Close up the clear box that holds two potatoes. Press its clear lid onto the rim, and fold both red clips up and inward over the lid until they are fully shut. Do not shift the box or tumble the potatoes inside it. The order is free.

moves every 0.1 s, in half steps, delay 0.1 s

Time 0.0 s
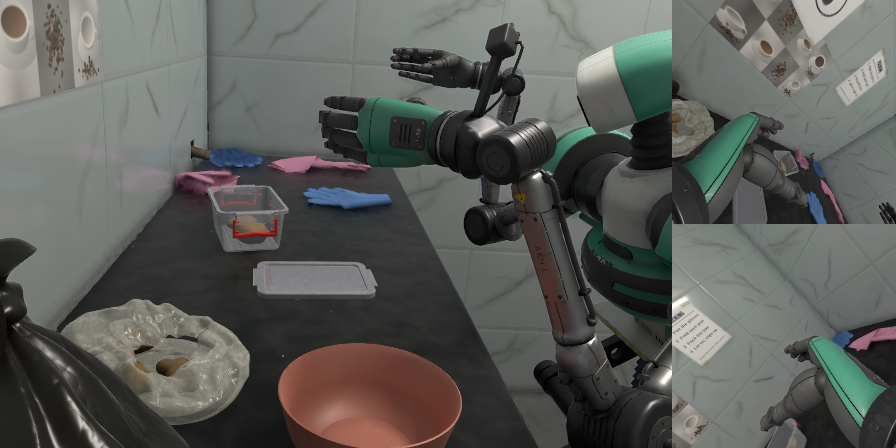C519 R539518587410501456456483588096t515488623i521606624m504606625r487607622l472604602e595608592 L513528443489505599599502511096t515512623i521394624m504394625r487393622l472396602e583602391

hold
Rm500498500
Ri498500500m500481499r500489501l500498501
Ri496500500m500456485r500458494l502476507
Ri495500500m502444462r502436467l506446496
Rm502458456r503448447l507438468
Ri498500500m502481468r502475456l504461454
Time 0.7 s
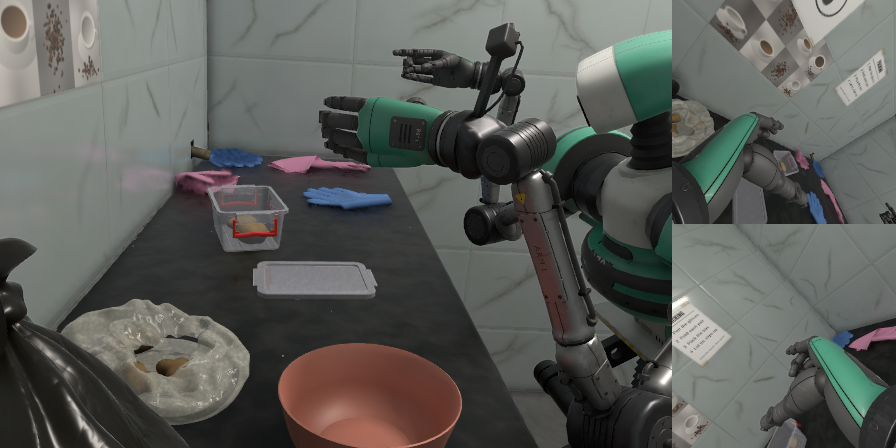C519 R539518587410501456456483588072t515488623i516604624m506545586r490540581l478542588e595608592 L513528443489505599599502511096t515512623i521394624m504394625r487393622l472396602e583602391

Rl502488462
Rm500499493
Rm500500495r500501495l501501494
Rl500500498 Lt507496501i500497499m500499500
Lt537474501i501491496m500491499r500496499
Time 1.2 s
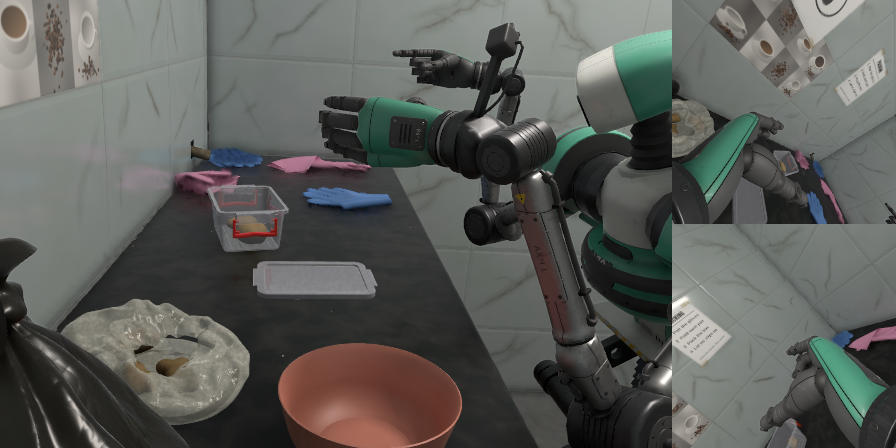C519 R539518587410501456456483588072t515488623i516605624m506544574r490540567l479539560e595608592 L513528443489505599599502511096t519510624i521393624m504393625r487393622l472396602e583602391

Lt558443487i503475486m500478495r499487495l497496497
Lt551418467i505469479m500461482r497472485l494491493
Lt512411453i505470475m500464479r496469480l490484486
Lt487437463i503485485m500480487r496478484l491484485
Lt479467481i501496496m501493493r498491492l494492492
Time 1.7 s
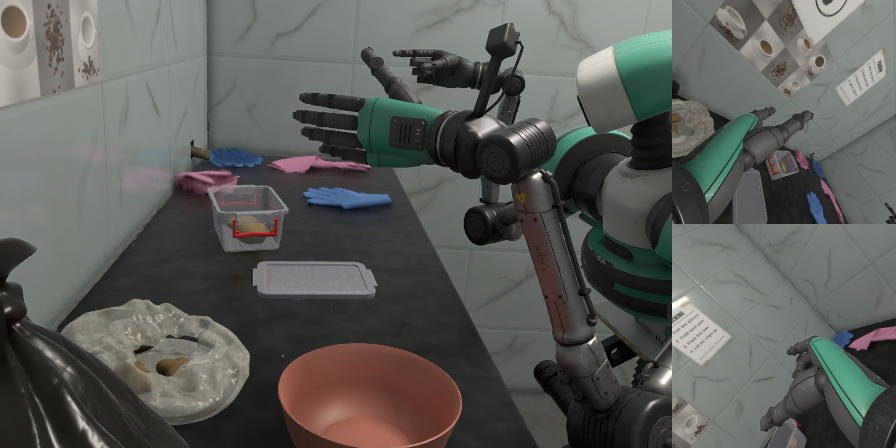C519 R539518587410501456456483588072t515488623i516605624m506544574r490540567l478539560e595608592 L513528443489505599599502511039t572409581i526360601m504350606r484360603l464383593e583602391

Lt486490496i501498498m501501501l497497497
Lt492501505i501507506m500530518r500513510l499501500
Lt491510513i502519515m500585512r503561520l502525513
Lt485517516i502528519m501605470r506598491l511567505
Lt479518512i502520513m501576441r507587450l516578472
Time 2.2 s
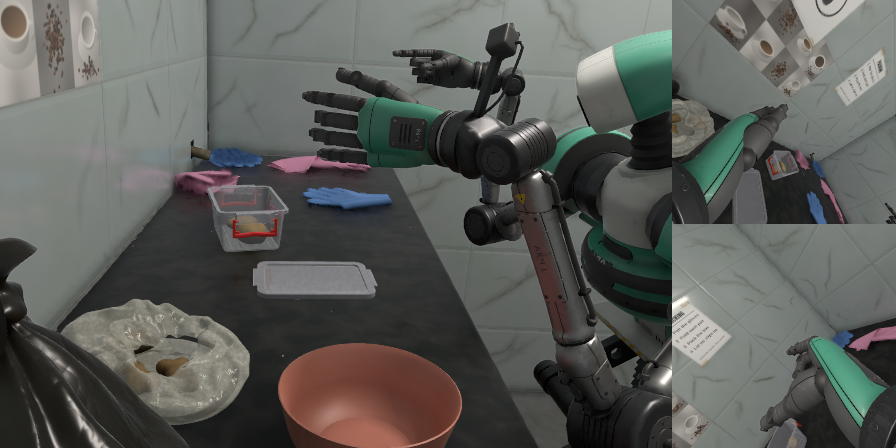C519 R539518587410501456456483588072t515488623i516605624m506544574r490540567l478539560e595608592 L513528443489505599599502511000t551408589i528377615m504433618r487418620l466411606e583602391

Lt482513506i500513507r504544439l512553453
Lt489507503i500506502m500502478
Lt497503500m500500494r500499488l503500484
Lt500502500i500501500m500499497l501499494
R499500498t500506501i499495501 Ll501500498
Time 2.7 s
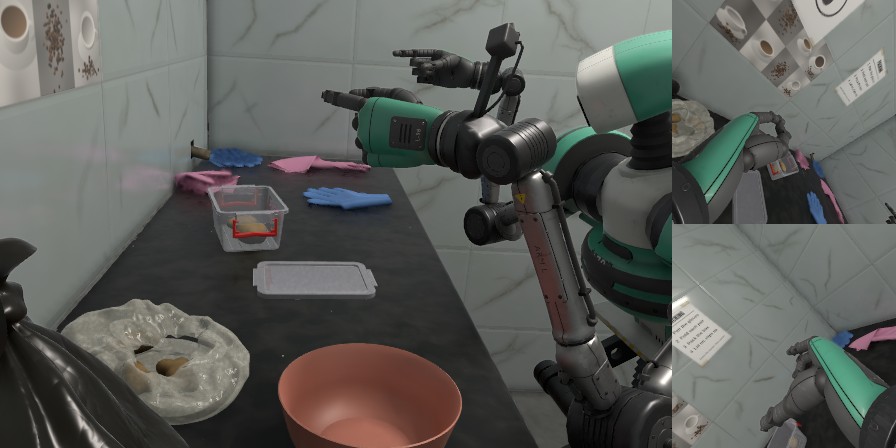C519 R539518587410501456456483588072t515488623i516605624m506544574r490540567l478539560e595608592 L513528443489505599599502511000t533421594i529390621m505460565r490462559l478463558e583602391

R499498496t500511501i499489501 Ll500500498
R492498490504496500500t500511501i500488501 Lt499501500l500500498
R486496480508492503500t500511500i500487496
R476498466512486504500t500511494i500487488
R468498450517482504500t500512487i501487483 Ll500499499
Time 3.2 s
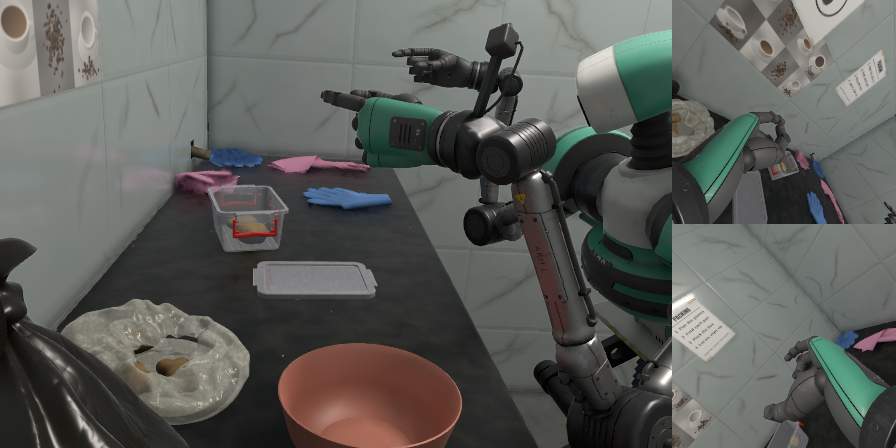C519 R536518583413502452452479585045t515504624i515585621m506544574r490540567l478539560e594608592 L513528443489505599599502511000t532422594i529390621m505459564r490462559l478463555e583602391

R459500437521478505500t500511484i501490487
R456502425524474508500t501509487i502490493
R458506420527472509500t501511493i501490498
R461512416527472509500t501510497i500495499
R466516417526472507500t500505499i500496500
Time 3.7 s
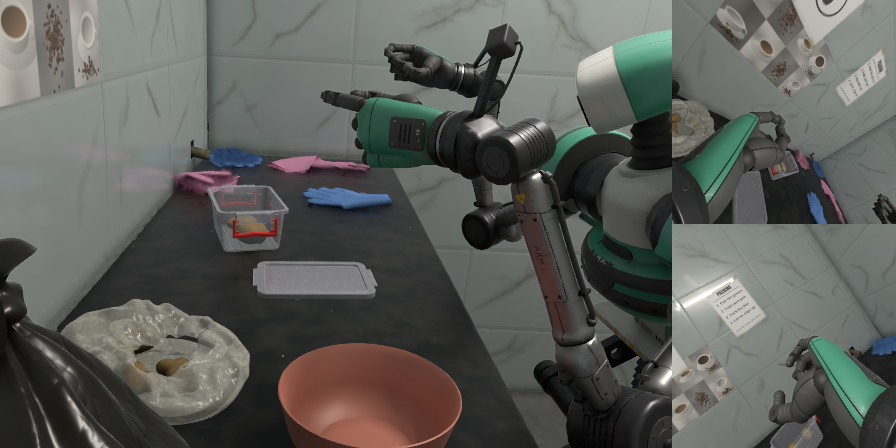C519 R526520564424510435438459567020t517522607i517570607m506544574r490540567l478539560e593609590 L513528443489505599599502511000t532422594i529390621m505459564r490462559l478462554e583602391

R470518415526472507500t500501500
R473520418528472506500
R474522420529472508500t500501500
R473524425527472509500i500498499r500500499
R476528426526472507500t501506498i501493498m500500498r500500497l501500498
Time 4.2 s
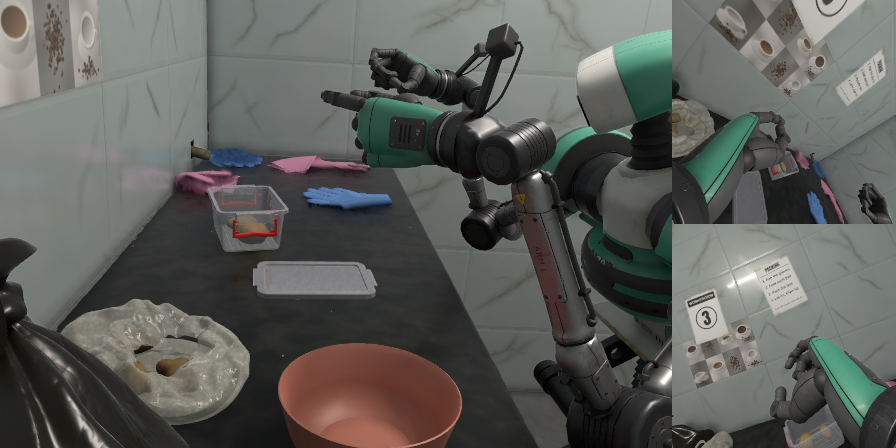C519 R519525543441523423428442538017t516524606i517568607m506543574r490540566l478539560e592608591 L513528443489505599599502511000t532422594i529390621m505459564r490462559l478462554e583602391

R476530428526472507500t500501500i500499500m501500500r500500499l501500500
R480532431526472507500t501501500i500502501m500500501r500500501
R481534434527472509500t500499501l500500501
R482536436527472509500
R483538440528472506500
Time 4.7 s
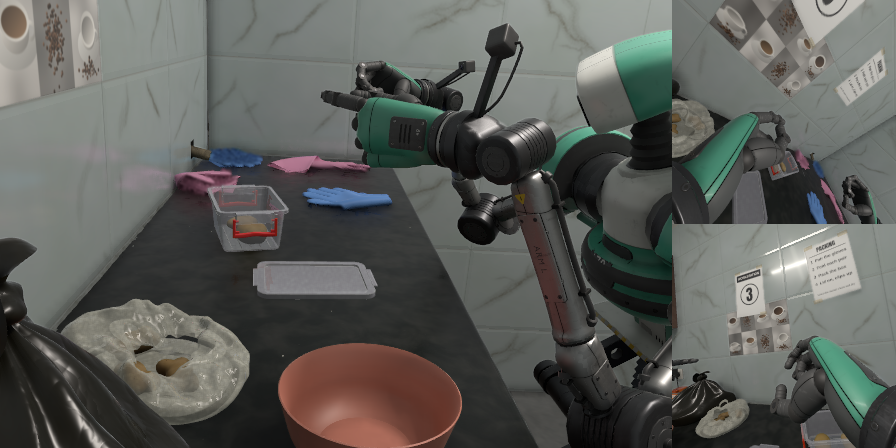C519 R514534525458538418427432505015t517526606i517568608m506543574r490540566l479539560e589604592 L513528443489505599599502511000t532422594i529390621m505459564r490462559l478462554e583602391

R485542444528472506500
R488544447526472507500
R489544449527472509500
R488546453527472509500
R487548456528472506500
